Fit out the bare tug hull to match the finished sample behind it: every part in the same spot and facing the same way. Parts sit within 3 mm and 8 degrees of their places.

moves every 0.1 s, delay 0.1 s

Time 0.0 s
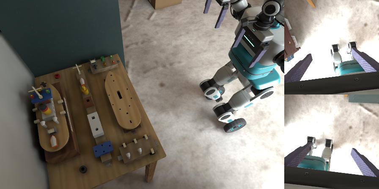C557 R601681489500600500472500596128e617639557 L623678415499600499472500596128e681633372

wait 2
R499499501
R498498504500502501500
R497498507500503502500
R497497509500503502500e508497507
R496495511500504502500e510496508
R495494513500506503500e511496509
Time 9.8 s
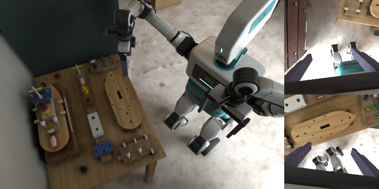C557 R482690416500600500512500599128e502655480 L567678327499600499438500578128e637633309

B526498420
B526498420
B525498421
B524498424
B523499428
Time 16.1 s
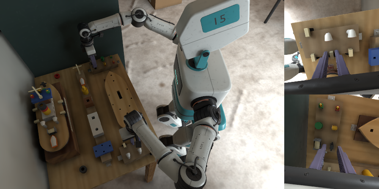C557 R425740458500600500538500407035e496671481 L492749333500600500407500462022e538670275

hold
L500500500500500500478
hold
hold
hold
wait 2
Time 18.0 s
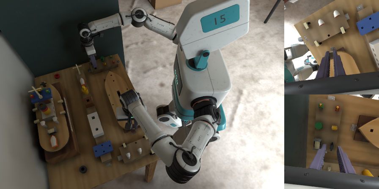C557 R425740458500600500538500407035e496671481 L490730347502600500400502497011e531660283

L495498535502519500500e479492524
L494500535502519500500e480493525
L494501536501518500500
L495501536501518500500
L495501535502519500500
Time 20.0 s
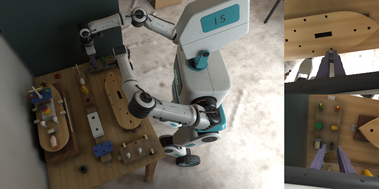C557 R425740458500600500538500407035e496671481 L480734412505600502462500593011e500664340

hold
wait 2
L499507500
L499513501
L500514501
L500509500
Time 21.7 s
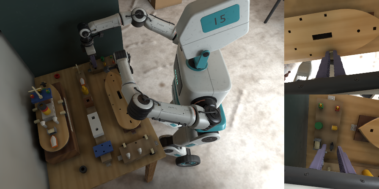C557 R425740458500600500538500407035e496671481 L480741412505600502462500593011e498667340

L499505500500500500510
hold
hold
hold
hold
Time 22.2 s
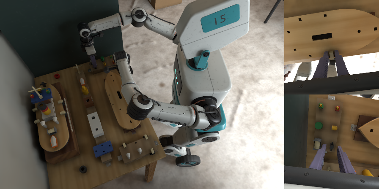C557 R425740458500600500538500407035e496671481 L479742412505600502462500593021e498668340

L501500500
L501499500
L500493500500499500500
L500487498500498500500
L500486489500493500500
L500488480499488500513e506488482
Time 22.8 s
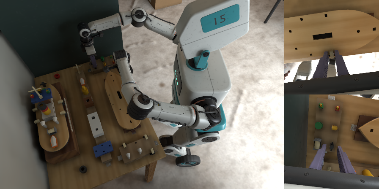C557 R425740458500600500538500407035e496671481 L479740412505600502461500592021e499667339

L499492472499485500500e507488475
L499496467499483500500
L499499463499482500500
L499500463498482500500
L499500464498482500500
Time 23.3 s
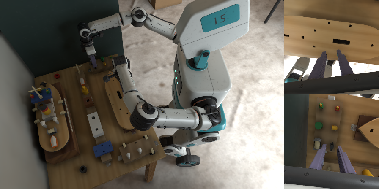C557 R425740458500600500538500407035e496671481 L479736397504600502436500577034e502662325

L499500464499482500500
L500500463499482500500e514496471
L500500463499482500500e515496473
L499500464498482500500e515498474
L499500464498482500500e515500475
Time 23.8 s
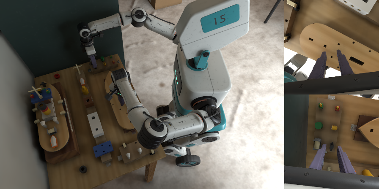C557 R425740458500600500538500407035e496671481 L479736377502600502414501551034e510660308

L499500464499482500500e516501475
L499500464499482500500e517501475
L499500464499482500500e518502476
L499500463499482500500e519503477
L500500463499482500500
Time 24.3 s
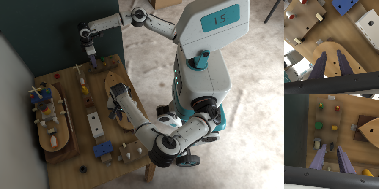C557 R425740458500600500538500407035e496671481 L478736357501600501402501519034e519661294

L500501464499482500500
L499503464499482500500
L499505464499482500500
L499510466499482500500
L499514470499483500500e514508487
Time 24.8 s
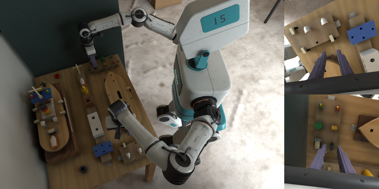C557 R425740458500600500538500407035e496671481 L478737337501600501401501484034e529665282

L500516479499486501500
L500515488499490501500
L500510495499495500500
hold
hold
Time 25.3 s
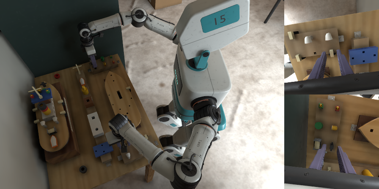C557 R425740458500600500538500407035e496671481 L478744327500600501407500462034e534669277

L500500500
hold
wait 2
L500507501500499500488
L500514501
L500512500
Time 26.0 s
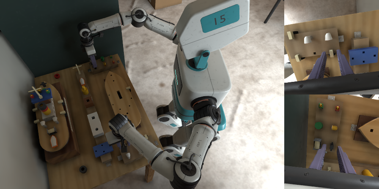C557 R425740458500600500538500407035e496671481 L478746327500600500408500462034e534669277

L500506500
L500502500
hold
L500500500500500500478
hold
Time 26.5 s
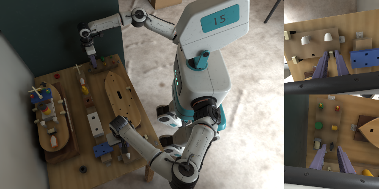C557 R425740458500600500538500407035e496671481 L478749327500600500408500462022e533670277

L500500500
hold
hold
hold
L500492500
L500483500
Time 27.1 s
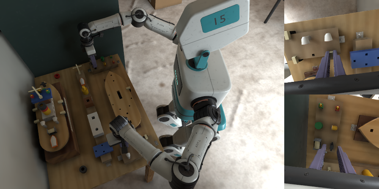C557 R425740458500600500538500407035e496671481 L478749327500600500408500462011e533670277

L499474501499497500500
L498470505499493500500e500485506
L495473513500488500500e495482511
L493479521500483500500
L490485528500481501500
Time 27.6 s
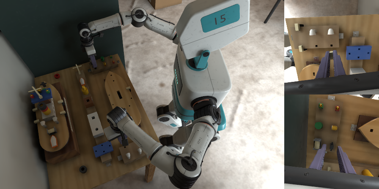C557 R425740458500600500538500407035e496671481 L476735331500600500414500449011e533664280

L489490531500482501500
L489495532500482501500
L489498532500481501500
L489499533500481501500
L488499533500482501500e484489528
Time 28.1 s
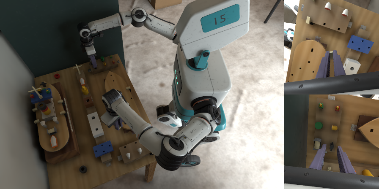C557 R425740458500600500538500407035e496671481 L471731348499600499437498422011e523657292

L488499533501482501500e486489529
L488499533501481502500
L489500532500481502500
L489500532500482501500
L488500533501482501500
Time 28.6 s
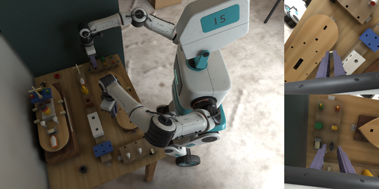C557 R425740458500600500538500407035e496671481 L465731364497600498465497406011e515652308

L488500533501481501500
L489500533501481501500
L489500532500482502500
L488500532501482502500
L488501532501481502500
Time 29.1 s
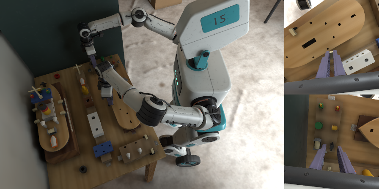C557 R425740458500600500538500407035e496671481 L458731384496600498503498400011e508652326

L489502533501481501500
L489502532501482501500
L491505526501485501500
L493507518500489501500
L496505509500494501500
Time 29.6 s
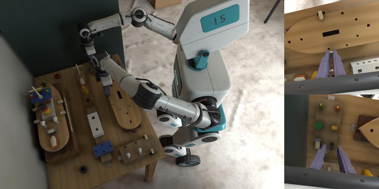C557 R425740459500600500538500407035e496671481 L452733400496600498535500406011e504655344

hold
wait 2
L500500500
hold
hold
L501507500
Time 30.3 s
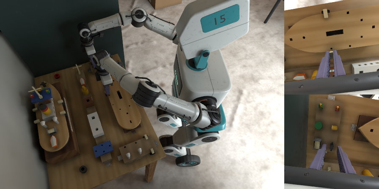C557 R425740458500600500538500407035e496671481 L452733401495600498538500407011e504656346

L501514501
L501514501
L501510500e500500501
L500506500
L499504500500500501500
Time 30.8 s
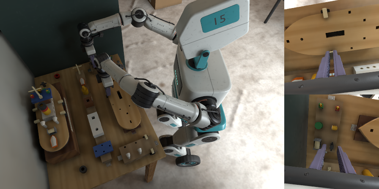C557 R425740458500600500538500407035e496671481 L452739401495600498538500407011e503657346

L500505500
L500505500
L500506500
hold
hold
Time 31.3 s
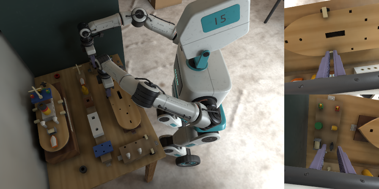C557 R425740458500600500538500407035e496671481 L452741401494600498538500407011e503657346

hold
L500502500
L500504500500500500510
L500504500
hold
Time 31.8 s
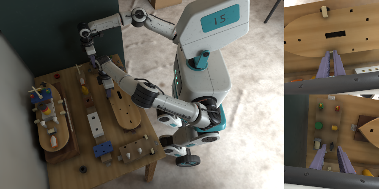C557 R425740458500600500538500407035e496671481 L452742401494600498538500407011e503658346

hold
hold
hold
R501501500500500500488 L500498500
R501508501 L500492500
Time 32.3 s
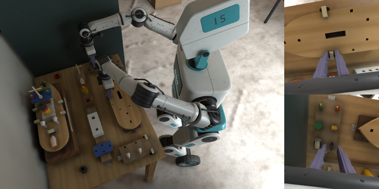C557 R425740458500600500538500407035e496671481 L452742401494600498538500407021e503658346

R501515501 L501486499500502500500
R501519501 L506483493500507499500
R500518500 L511484486500512499513
R500512500 L516488480499516499500
R500506500500499500477 L521494476499518499500
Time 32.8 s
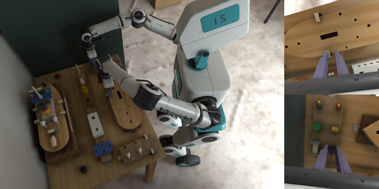C557 R425748459500600500538500407023e496674483 L455735397494600498525500403021e505654342

L523498474500518499500
L522500473500518498500
L522502473499518498500
L523502473499518499500
L523502474499517499500
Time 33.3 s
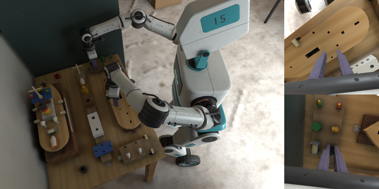C557 R425749459500600500538500408012e496674483 L468735383495600499491498400034e510650324

L522503474499517498500
L522503474499518498500e513500472
L523503473500518498500
L523502473500518498500
L522502473499518499500
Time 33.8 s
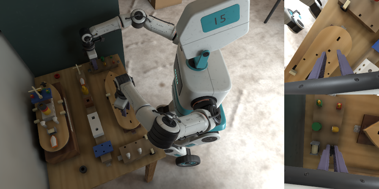C557 R425749459500600500538500408012e496674483 L480736368497600500458498409034e517650307

L522502474499518499500
L522503474500518499500
L522503474500518498500
L523503473499517498500e521510474
L523503474499517499500e523511475
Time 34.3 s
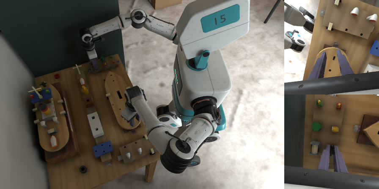C557 R425749459500600500538500408012e496674483 L492737354498600500430499429034e527656290

L522504474500518499500e524515474
L521507474500518499500e523518475
L520511476500517499500e522519478
L515513482500514499500e516517485
L510513489499511499500
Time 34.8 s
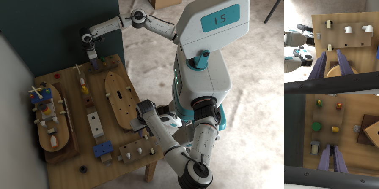C557 R425749459500600500538500408012e496674483 L503741341499600501412499453034e540664276

L505509495499506499500
hold
hold
hold
R500494500
R501487499
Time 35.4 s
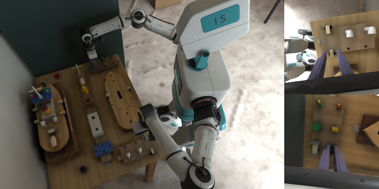C557 R425749459500600500538500408012e496674483 L506744338500600500407500462034e543668273

R505481496
R512480492
R523481486
R533483480
R539484477
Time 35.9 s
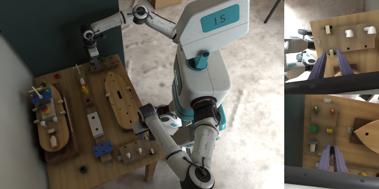C557 R431740455499600500538501408012e499668486 L506744338500600500407500462034e542668273

R541486475
R540488475499501499500
R536490478e511484504
R527496484
R518501489
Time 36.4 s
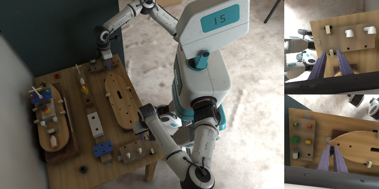C557 R452733443499600500538501407012e507657493 L506744338500600500407500462034e542668273

R509502494500500499500
hold
hold
hold
hold
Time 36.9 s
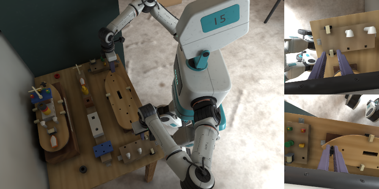C557 R457733440500600500538500407012e508656493 L506744338500600500407500462034e542668273

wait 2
R496503499
R492506497
R493508497
R496509498
R498508499
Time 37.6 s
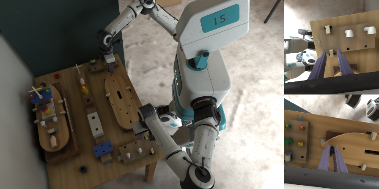C557 R454736439500600500538500407012e506657491 L506744338500600500407500462034e542668273

R499507499
R500506500
R500505500
R500505500
R500506500
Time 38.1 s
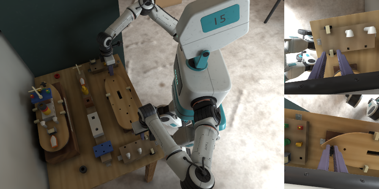C557 R454739439500600500538500407012e506659491 L506744338500600500407500462034e542668273

hold
hold
hold
R500502500
R500505500500500500510
hold
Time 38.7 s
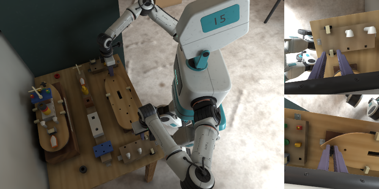C557 R454741439500600500538500407012e505660491 L506744338500600500407500462034e542668273

hold
hold
hold
hold
R500499500 L500501500500500500488
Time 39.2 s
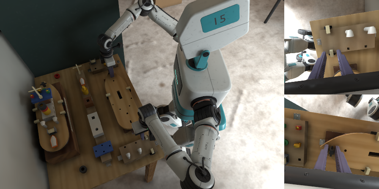C557 R454742439500600500538500407022e505660491 L506744338500600500407500462034e542668273

R500492500 L500507500
R500485500500499500500 L500514500
R500480501500496500500 L500512500
R499479503500493500524 L500506501
R496483507500488500500 L500502500500500501478
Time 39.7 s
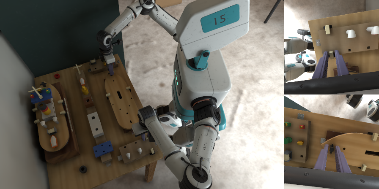C557 R454735439500600500542500409022e506658492 L506749338500600500408500462022e541669273

R494489512500484500500
R492495515500482500500
R492498516500482500500 L500500500
R492500517500482500500e500504505
R492502517500482500500e500504505
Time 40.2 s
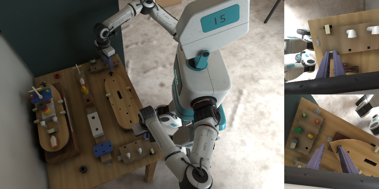C557 R450731446500600500567500426046e507660495 L506749339499600500408499462011e541669273

R491503517500482500500
R491503517500482500500
R492503516500481500500
R492504516501481500500
R492505516501482500500
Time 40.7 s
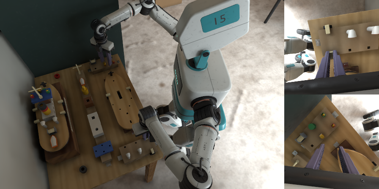C557 R445733455500600500589500454046e507663498 L506749339499600500408499462011e541669273

R492504516500482500500
R492504516500482500500
R492504517500482500500
R492505517500482500500
R492505516500482500500
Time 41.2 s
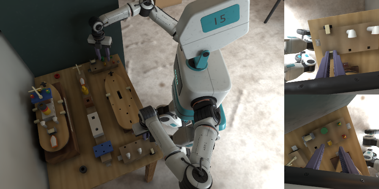C557 R441735464500600500599500486046e506667500 L506749339499600500408499462011e541669273

R491505516500482500500
R492505516500482500500
R492506516500482501500
R493507515500482501500
R493508514501483500500e500503500
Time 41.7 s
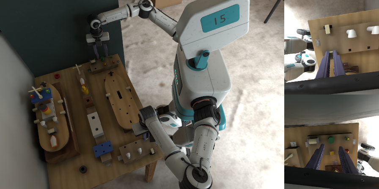C557 R436738473500600500598500521046e506671502 L506749339499600500408499462011e541669273

R494508511501485500500
R497505505500491500500
hold
R500500500
hold
L500499500
L500492500
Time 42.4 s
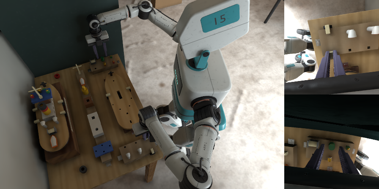C557 R435741477500600500593500538046e505673502 L506749339499600500408499462011e541669273

L500484500
R500500500 L500476500500503499500
L499472502500507499500
L497473507500512499500
L496477513500517499500e492484511
